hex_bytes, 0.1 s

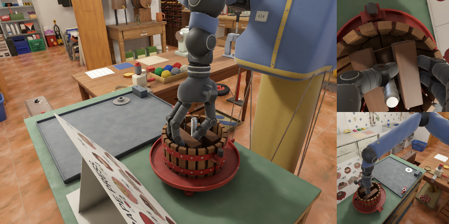R 62 382 525, -5 98 -17, -96 -10 -28, 32, tips 0 -2 171, 15 49 178, -15 56 178. Base. Camera 520, -2 49 87, 100 4 0

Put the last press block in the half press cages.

7FE7FC805800800800E38800800800800800800800800800800800800
